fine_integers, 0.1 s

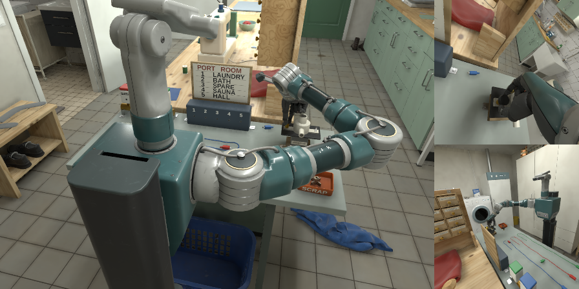R 594 -269 1007, 0 0 -100, 92 -39 0, 14, tips 15 26 124, 16 67 125, 6 44 65, -10 41 59, -22 40 53. Base. Camera -380 -223 1558, 80 18 -58, 22 -97 0
59394,-26885,100679,-26213,-17280,28,1410,1485,2615,12437,1569,6678,12459,636,4372,6528,-961,4142,5851,-2169,4042,5335,0,0,0

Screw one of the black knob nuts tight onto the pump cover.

59405,-26849,100703,-21554,-22828,-107,1315,1388,2617,12438,1570,6560,12460,637,4371,6539,-966,4146,5855,-2144,4040,5342,3,6,1
